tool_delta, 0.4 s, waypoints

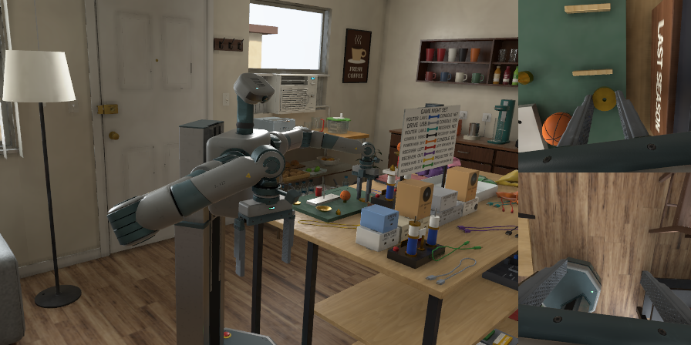R 26 478 983, 0 100 -1, -82 0 -57, 128. L 558 658 2144, 0 100 0, 71 0 -70, 38. Base. Camera 712, 1 24 97, 100 -3 0

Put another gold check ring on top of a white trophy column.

R500500500 L457510398500500500494 B500500500
